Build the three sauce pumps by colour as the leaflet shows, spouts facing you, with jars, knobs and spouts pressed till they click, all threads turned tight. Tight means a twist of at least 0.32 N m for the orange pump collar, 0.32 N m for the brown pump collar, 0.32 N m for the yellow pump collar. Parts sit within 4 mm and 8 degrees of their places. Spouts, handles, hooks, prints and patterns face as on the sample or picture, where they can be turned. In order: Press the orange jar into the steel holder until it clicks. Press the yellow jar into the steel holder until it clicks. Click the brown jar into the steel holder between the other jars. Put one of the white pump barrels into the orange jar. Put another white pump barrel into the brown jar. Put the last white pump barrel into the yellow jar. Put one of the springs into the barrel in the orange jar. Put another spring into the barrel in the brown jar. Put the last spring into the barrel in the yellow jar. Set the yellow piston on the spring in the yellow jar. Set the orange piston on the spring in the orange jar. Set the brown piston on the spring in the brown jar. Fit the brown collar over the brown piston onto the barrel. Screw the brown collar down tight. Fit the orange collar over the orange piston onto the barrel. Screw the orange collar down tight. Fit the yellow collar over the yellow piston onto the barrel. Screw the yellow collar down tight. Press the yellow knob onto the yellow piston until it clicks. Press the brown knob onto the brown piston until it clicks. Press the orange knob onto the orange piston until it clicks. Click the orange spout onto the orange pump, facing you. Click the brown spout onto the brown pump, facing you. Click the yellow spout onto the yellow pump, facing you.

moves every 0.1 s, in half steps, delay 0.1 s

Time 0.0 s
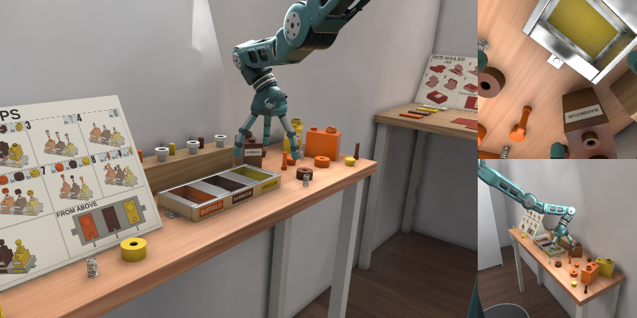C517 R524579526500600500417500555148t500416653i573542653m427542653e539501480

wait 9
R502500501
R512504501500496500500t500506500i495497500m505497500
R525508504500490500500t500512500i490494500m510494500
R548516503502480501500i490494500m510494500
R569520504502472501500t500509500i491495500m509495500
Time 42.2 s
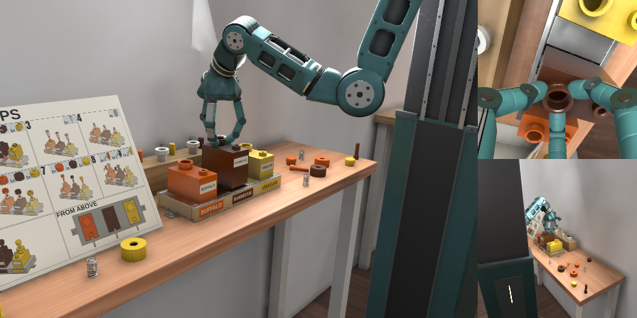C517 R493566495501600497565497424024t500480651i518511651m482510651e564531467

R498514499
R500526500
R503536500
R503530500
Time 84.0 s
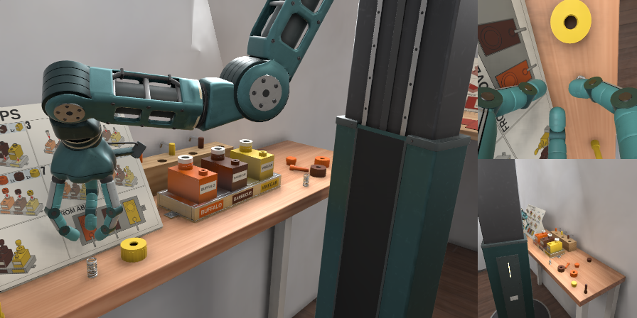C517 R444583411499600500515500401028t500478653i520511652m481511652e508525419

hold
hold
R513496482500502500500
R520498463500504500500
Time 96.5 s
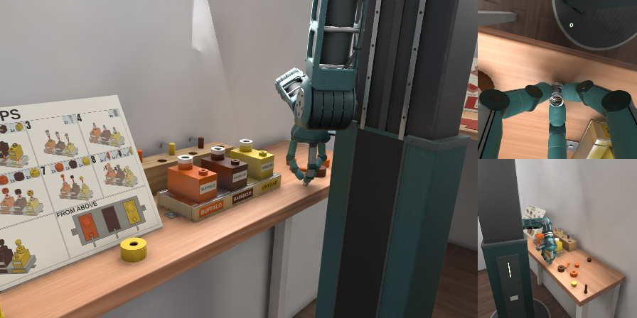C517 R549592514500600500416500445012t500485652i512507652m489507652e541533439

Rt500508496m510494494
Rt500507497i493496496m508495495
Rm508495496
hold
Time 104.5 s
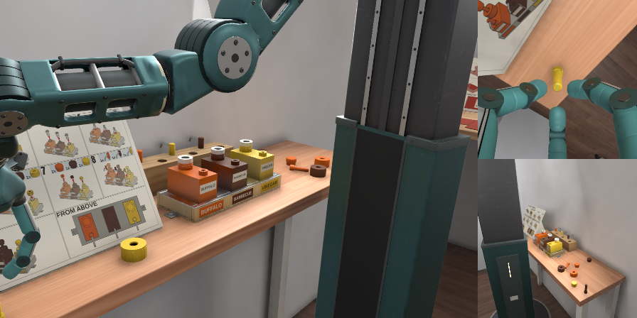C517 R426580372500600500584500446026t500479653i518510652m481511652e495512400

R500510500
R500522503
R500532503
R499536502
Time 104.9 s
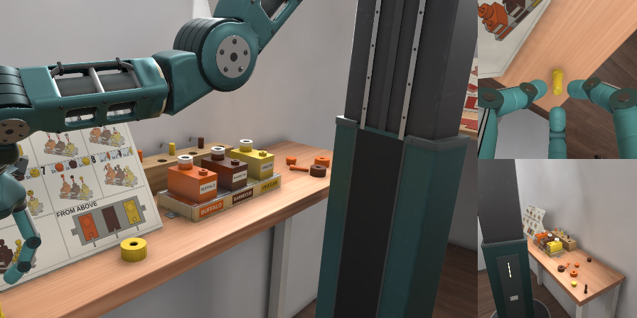C517 R426582373500600500584500446026t500479653i518510652m481511652e495511400

R498530499
R500520497
hold
hold
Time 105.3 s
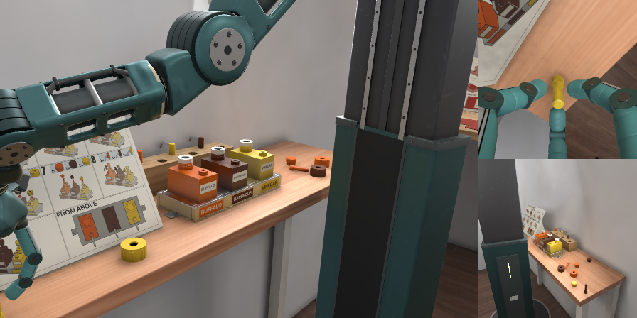C517 R426588372500600500584500446026t500479653i518510652m481511652e493509399

hold
hold
Rt500504500i499499501m501499501
Rt500506500i494497501m506496501
Ri492495500m509495500
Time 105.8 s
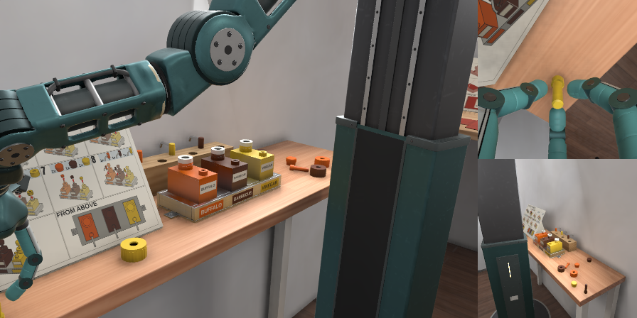C517 R426588372500600500584500446025t500480653i518510652m482511652e493509398

Rt500506500i495497500m505497500
Rt500502499i498499499m502499499
Rt500506498i494497497m506497497
Rt500502500i498499500m502499500
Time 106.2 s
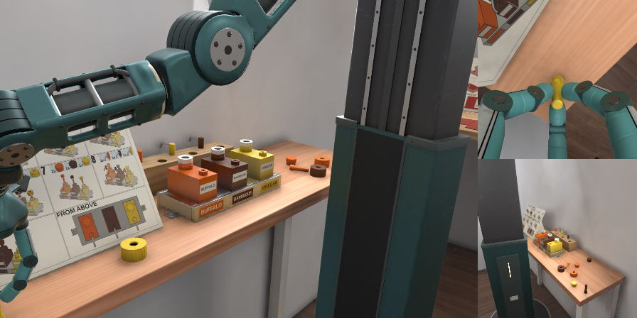C517 R426588372500600500584500446011t500486652i512507652m488507652e493509398

Rt500505498i494497497m506496497
Rt500510495i488493493m512493493
Rt500513492i483490489m517490489
Rt500511494i486492491m515492491
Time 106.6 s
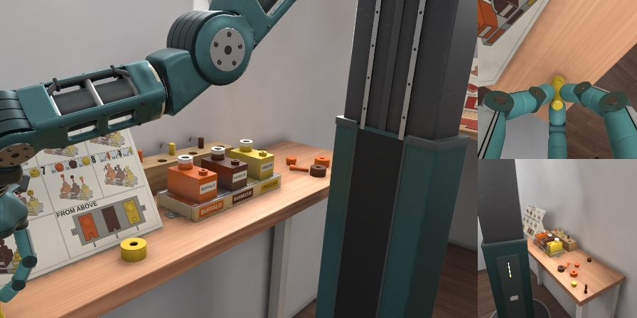C517 R426588372500600500584500446007t500488652i510506652m490506652e493509398

R499498502t500511494i486492491
R500484503t500512494i485491490m516491490
R501468506500502500500i484491490m517490489
R506460519498506499500
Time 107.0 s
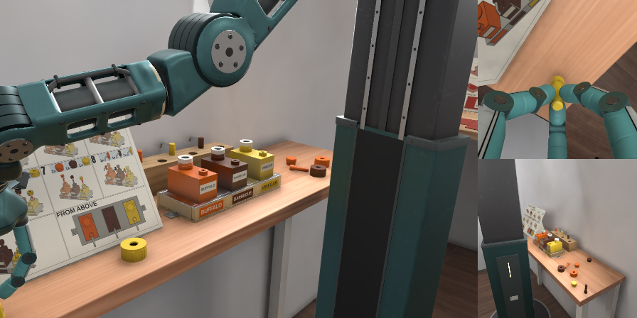C517 R426586373500600500584501446006t500489651i510506651m490506652e493510399

R509458539498510499500t500513493
R514462565500512500500m516491489
R516464582500514500500
R519470589501512498500
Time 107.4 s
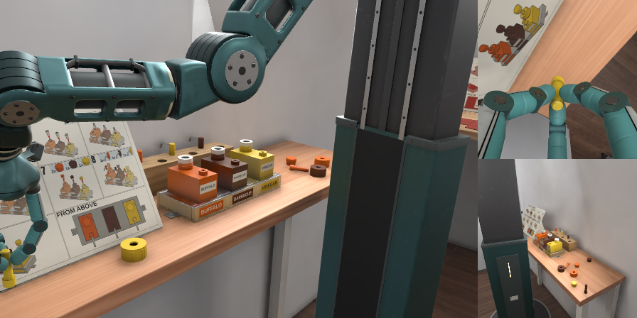C517 R428578382500600500580500440006t500489652i510506651m490506651e498516405

R516474582500512500500
R512480564500508500500
R509486544500506500500
R506494522
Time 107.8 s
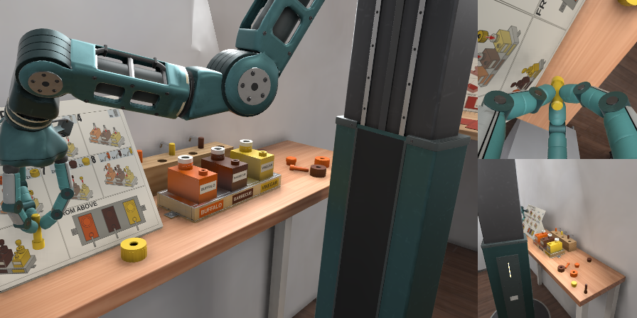C517 R431573397500600499576500434006t500489652i510506651m490506651e504522414

hold
R500500500503500500500
hold
hold
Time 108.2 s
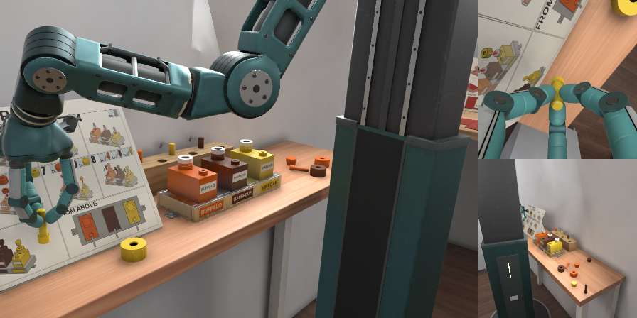C517 R432572399500600500575500434006t500489652i510506651m490506651e505523415

hold
B494500499
B483500497
B469500494
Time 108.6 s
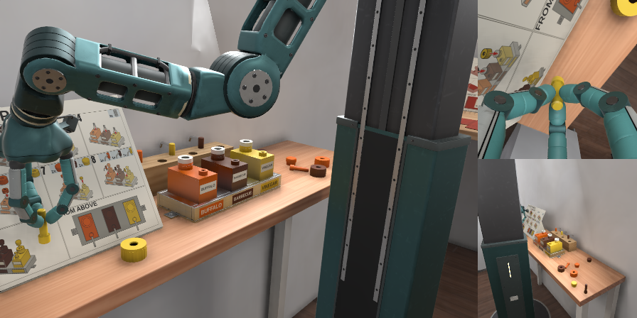C517 R432573400500600501575500434006t500489652i510506651m490506651e505523415

B457500491
B447501489
B439501487
B434501487
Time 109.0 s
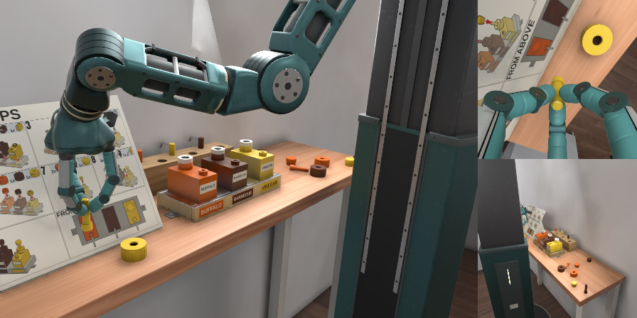C517 R447572414500600501573500432006t500489652i510506651m490506651e517523426

B432501488
B432501487
B435501487
B439501488
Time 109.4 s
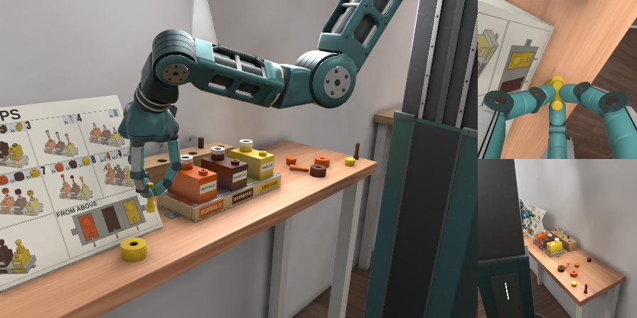C517 R469572433500600500570500429006t500489652i510506651m490506651e540523442

B447501490
B457500493
B469500495
B482500496
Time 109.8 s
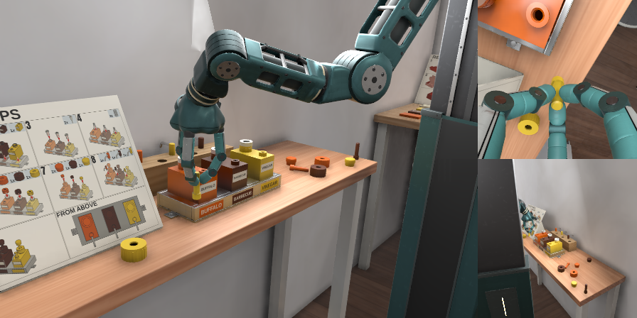C517 R487572447499600500569500427006t500489652i510506651m490506651e558523455

hold
hold
hold
hold
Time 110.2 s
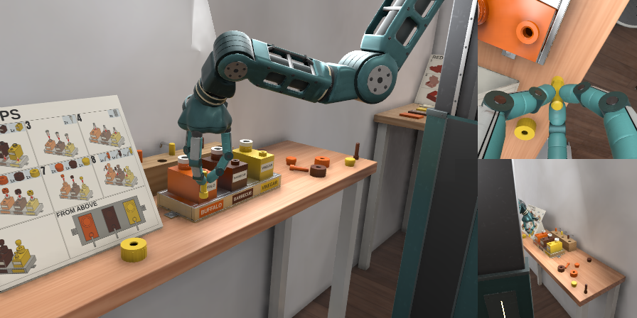C517 R488572449500600500568500427006t500489652i510506651m490506651e562523458

hold
hold
hold
hold
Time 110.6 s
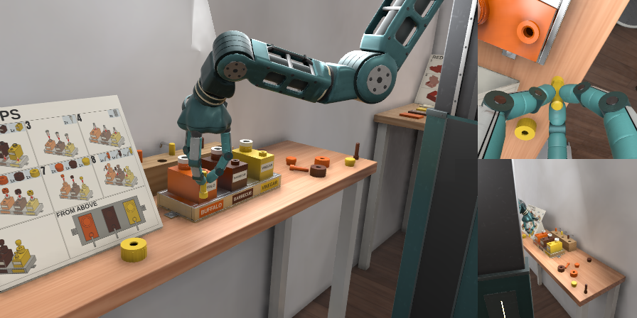C517 R488572449500600500568500427006t500489652i510506651m490506651e562523458

hold
R508492513
R520480530500502500500
R534464555498506499500
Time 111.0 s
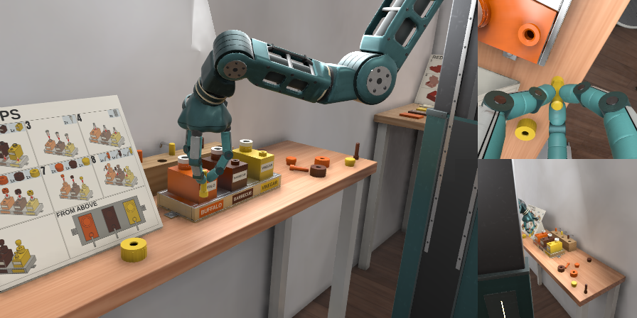C517 R489571451500600501568500427006t500489652i510506651m490506651e563523458

R542456574498508499500
R543456589498508499500
R539462599500506500500
R534466605501506498500
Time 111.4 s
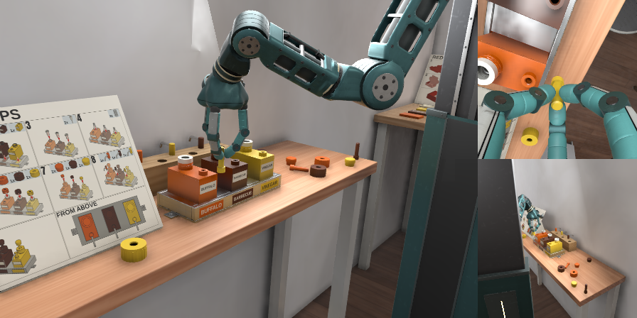C517 R497563466500600499564499423006t500489652i510506651m490506651e569527464

R532470608501508498500
R529472609501508498500
R527476608502508501500
R527478608502508501500
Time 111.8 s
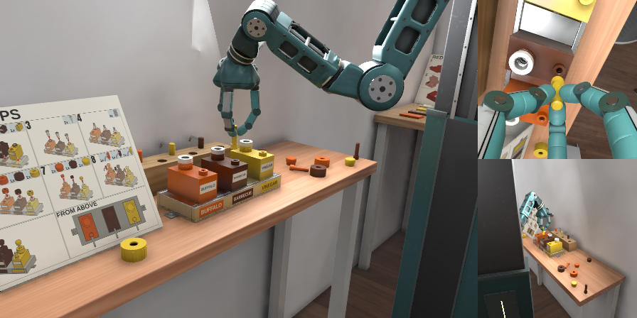C517 R503557488500600499560499420006t500489652i510506651m490506651e572529472

R527480608503508500500
R524490595501506498500
R520502577500506500500
R513520547
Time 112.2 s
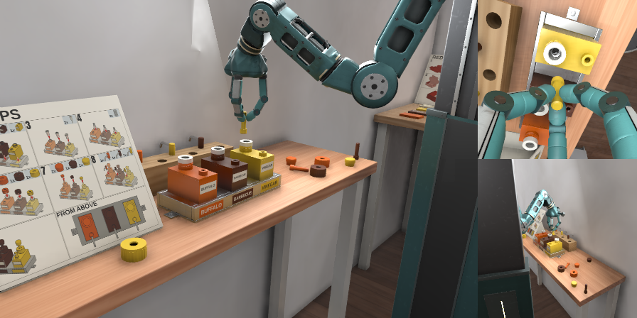C517 R508554509500600499556499417006t500489652i510506651m490506651e573528478

R506528522
R502522504
hold
hold
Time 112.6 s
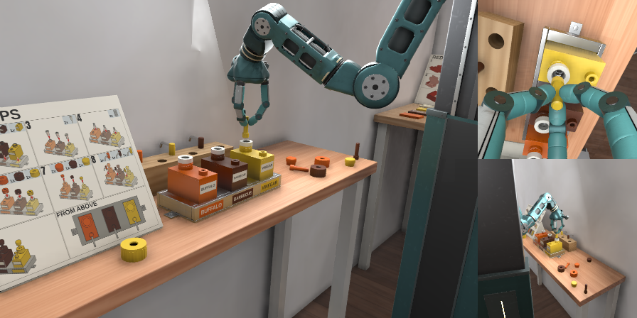C517 R509558513500600499555500417006t500489652i510506651m490506651e575529480

hold
R502504501502500501500
R505508504500500503500
R506516502
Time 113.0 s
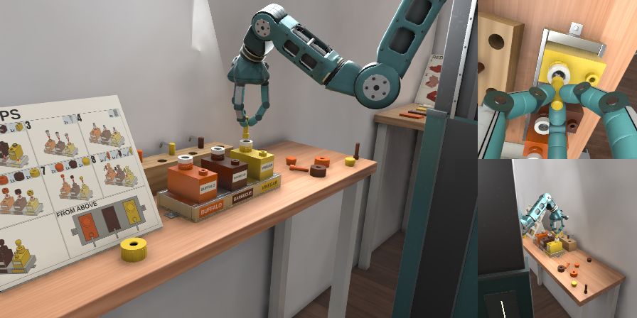C517 R509558514499600500555501417006t500489652i510506651m490506651e576529480

R503524500
R500524500
R500518500
R500516500
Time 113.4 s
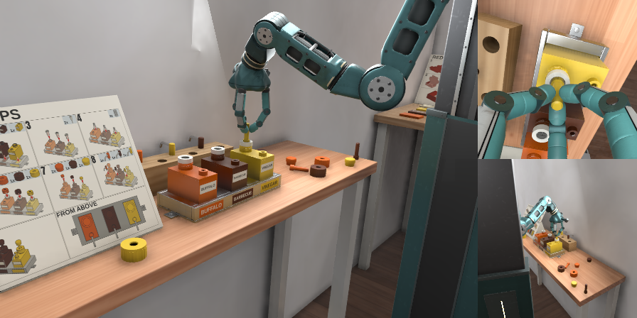C517 R510562514499600500555501417006t500489651i510506651m490506651e578530479

R500518500
hold
hold
R500506500t500510495i488493493m512493493
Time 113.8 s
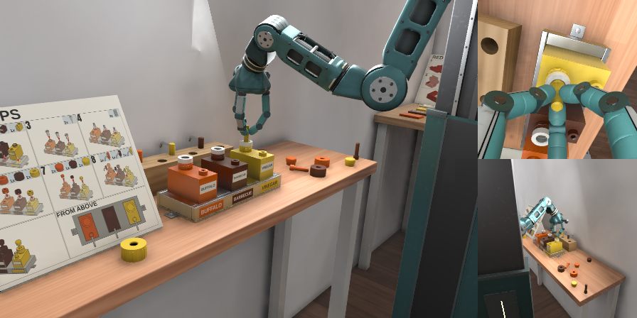C517 R510564514498600500555501417006t500489651i509505651m490506651e579530479

R500502500t500503498i496497498m504497498
Rt500499500i501500500m499500500
R500502500t500499500
Rt500498500i501501500m499501500
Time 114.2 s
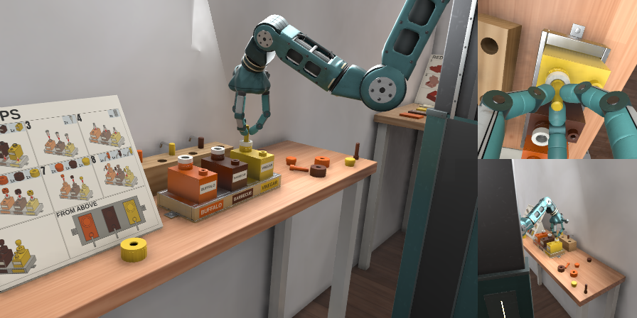C517 R510564514499600500555501417009t500488651i511506651m489506651e579530479

Rt500498500i502501500m498501500
Rt500494500i506503500m495503500
Rt500493500i507504500m493504500
Rt500494501i506503501m495503501
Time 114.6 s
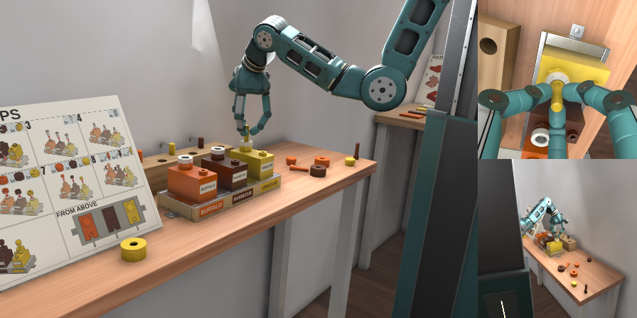C517 R510564514499600500555500417016t500484652i514508651m486508651e579530479

R500496500
R500480500t500498501i502501501m498501501
R500462500500502500500
R503452502500514500500t500499500
